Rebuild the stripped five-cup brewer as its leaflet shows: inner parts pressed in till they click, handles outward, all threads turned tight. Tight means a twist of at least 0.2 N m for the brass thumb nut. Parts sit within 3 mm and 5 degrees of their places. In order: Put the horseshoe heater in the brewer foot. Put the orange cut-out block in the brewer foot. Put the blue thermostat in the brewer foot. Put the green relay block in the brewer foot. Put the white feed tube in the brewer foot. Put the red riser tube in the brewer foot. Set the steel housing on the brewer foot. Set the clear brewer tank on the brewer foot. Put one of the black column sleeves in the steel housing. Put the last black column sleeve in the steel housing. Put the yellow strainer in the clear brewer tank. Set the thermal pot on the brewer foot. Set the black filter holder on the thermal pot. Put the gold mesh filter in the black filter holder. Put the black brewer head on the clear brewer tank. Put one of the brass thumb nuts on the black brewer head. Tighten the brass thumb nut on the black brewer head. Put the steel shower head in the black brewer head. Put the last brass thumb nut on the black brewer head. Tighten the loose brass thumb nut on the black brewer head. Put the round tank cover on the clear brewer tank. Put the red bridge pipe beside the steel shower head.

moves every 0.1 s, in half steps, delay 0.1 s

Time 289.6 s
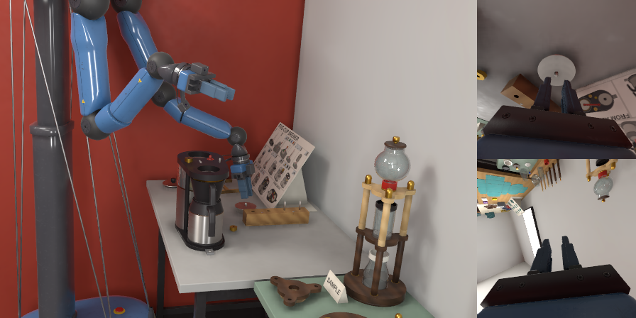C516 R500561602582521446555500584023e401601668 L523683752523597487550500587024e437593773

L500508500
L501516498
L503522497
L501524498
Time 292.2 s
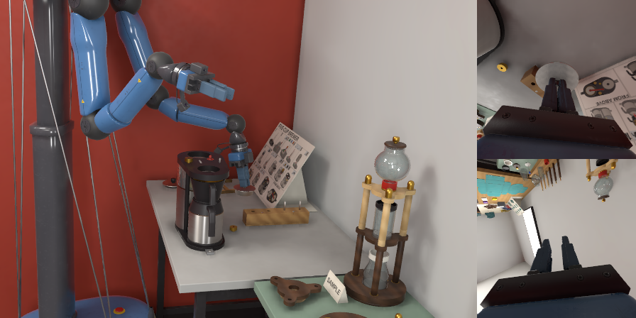C516 R500561602582521446555500584023e401601668 L520667745522597486553500585008e431595772

L485398465500506500500
L483398466500508500500
L483398466499508502500
L485398465499506502500
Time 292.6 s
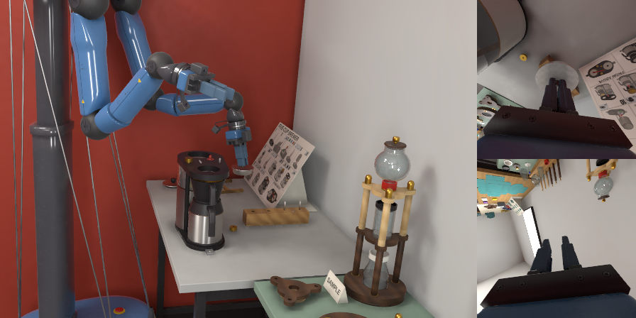C516 R500561602582521446555500584023e401601668 L516645738522597485557499582008e427597771

L486400463500506500500
L483406461500506500500
L479418453500506500500
L474436440499508502500
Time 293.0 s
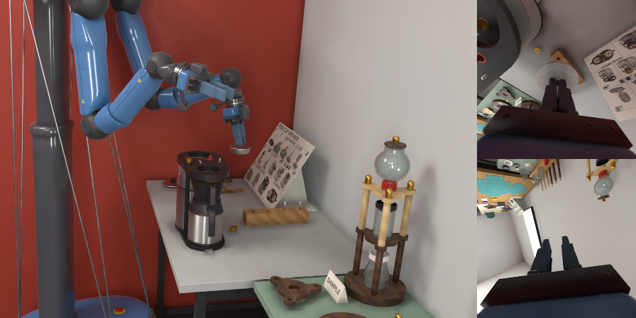C516 R500561602582521446555500584023e401601668 L512624730521596484561500579008e430595768

L468460425499508502500
L462480413500506500500
L457492407500506500500
L455498403500506500500
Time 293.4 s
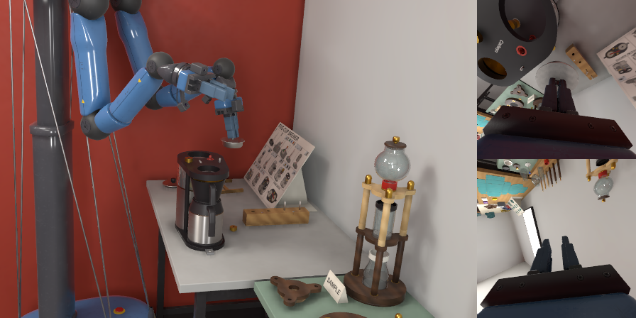C516 R500561602582521446555500584023e401601668 L504616713520597483565500576008e431594762

L455506403500506500500
L455510403500506500500
L455514405497508500500
L459518411497508500500
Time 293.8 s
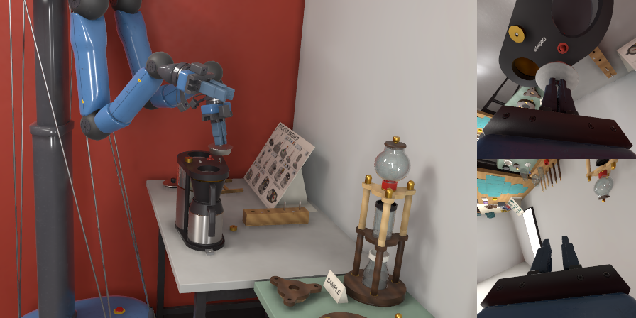C516 R500561602582521446555500584023e401601668 L494618691519597483568499573008e430592753

L465520426
L474518443500504500500
L485514465
L493510484
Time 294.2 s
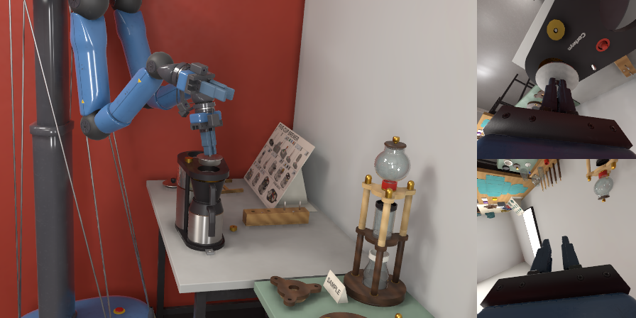C516 R500561602582521446555500584023e401601668 L487622676519597482571499570008e428590746

L497506495
hold
hold
hold
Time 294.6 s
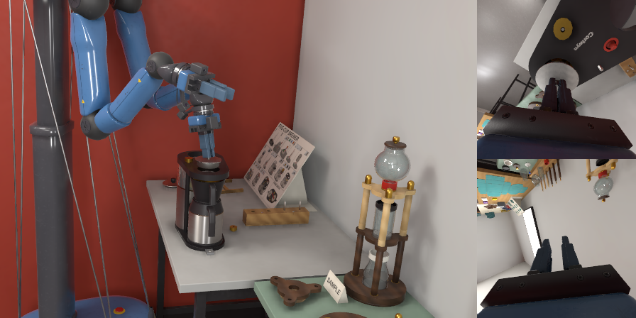C516 R500561602582521446555500584023e401601668 L487623675518597482571500570008e428590745

L502502501
L503506500
L503514500499500502500
L503520500
L502524501
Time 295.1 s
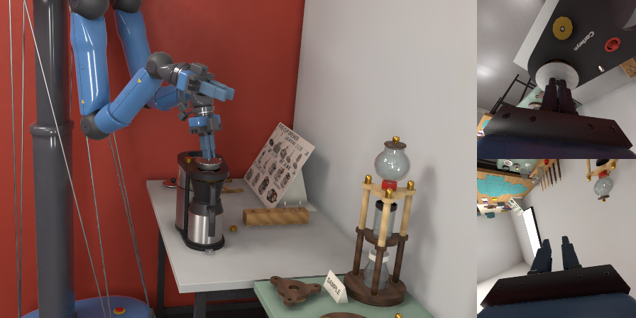C516 R500561602582521446555500584023e401601668 L487625675518597481571500570008e428590745

L500524503
L500520500
L500512500
hold
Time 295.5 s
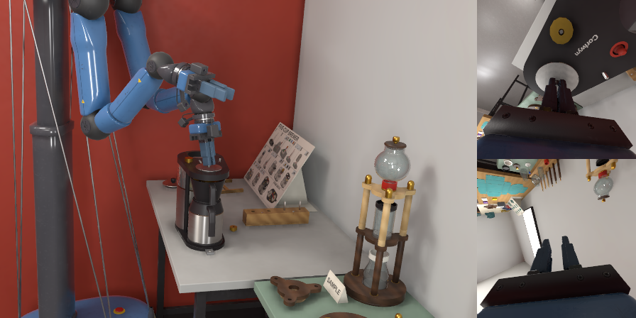C516 R500561602582521446555500584023e401601668 L488630675518597481571501570008e428590746

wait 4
L499502502
hold
hold
L500502503500500500510
L500502503500500500509
hold
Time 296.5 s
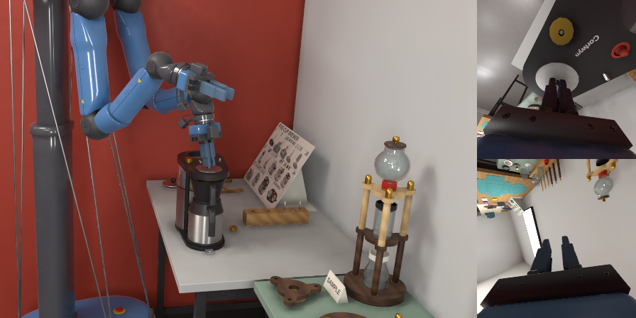C516 R500561602582521446555500584023e401601668 L488631675518596481571501570008e427590747

L500500500
hold
hold
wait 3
L502492501
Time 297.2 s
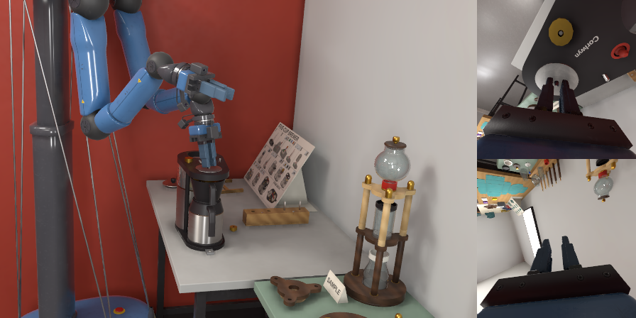C516 R500561602582521446555500584023e401601668 L488631675518597481571501570017e427590747

L503482505498502499500
L508468512495506496500
L514456521494512495522
L521448532489518494500
